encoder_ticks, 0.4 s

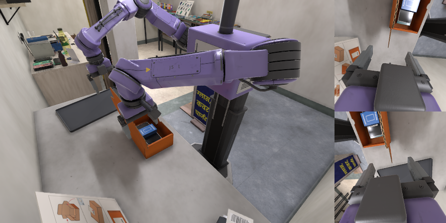R joints 132 23 35 78 -7 -89 -42, 560 -192 1064, -13 10 -99, 99 6 -13, 94. L joints 120 28 58 81 -22 -97 -18, 545 133 1064, -13 -11 -99, -99 -2 13, 94. Torso joints 781. Base. Camera 694 530 1465, -42 -66 -63, -84 54 0
3544,2309,2444,2934,1966,1032,1570,94,3417,2367,2707,2970,1799,948,1844,94,781,0,0,2048

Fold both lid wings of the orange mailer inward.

3492,2311,2426,2970,1900,1140,1533,94,3371,2352,2690,2987,1740,1032,1824,94,781,0,0,2048
